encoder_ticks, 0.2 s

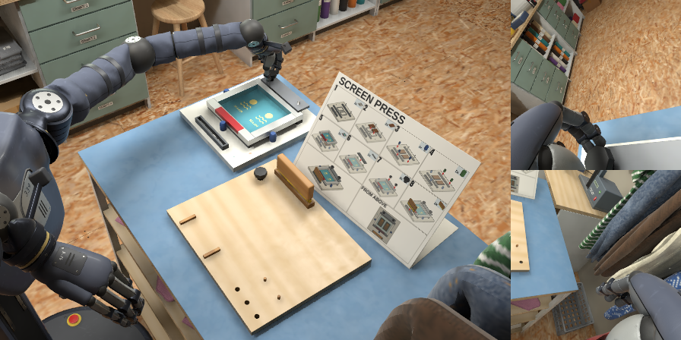R joints 121 59 -67 132 -80 105 -106, 361 -200 1200, 0 0 -100, 100 0 0, 96, tips 15 -12 123, 21 106 124, 4 106 125, -13 107 122, -28 104 102. L joints 67 73 -59 54 51 -70 53, 505 760 947, -1 0 -100, -34 -94 0, 29, tips 17 -26 124, 23 -69 125, 6 -70 125, -10 -40 61, -21 -40 56. Torso joints 662. Base. Camera 659 -585 1933, -10 68 -72, 99 15 0
3426,2715,1282,3549,1134,3244,841,96,15,-12,123,21,106,124,4,106,125,-13,107,122,-28,104,102,2811,2884,1372,2665,2628,1255,2654,29,17,-26,124,23,-69,125,6,-70,125,-10,-40,61,-21,-40,56,662,0,0,2048

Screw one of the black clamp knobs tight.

3426,2714,1281,3548,1134,3244,842,96,15,-12,123,21,106,124,4,106,125,-13,107,122,-28,104,102,2761,2934,1406,2666,2804,1388,2341,14,17,-41,120,23,-63,123,6,-62,123,-10,-40,59,-21,-40,54,662,0,0,2048
